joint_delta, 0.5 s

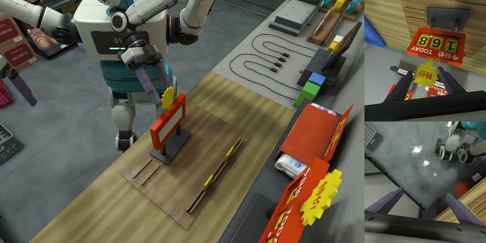R joints -14 129 29 106 -51 89 -149, 382 -335 260, 0 0 -100, 0 100 0, 128. L joints 151 16 -110 132 -80 97 -12, 386 170 288, 65 49 -58, -76 49 -43, 76. Torso joints 294. Base. Camera 868 224 796, -60 0 -80, 0 100 0

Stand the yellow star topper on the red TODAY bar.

L489492492510489493521494
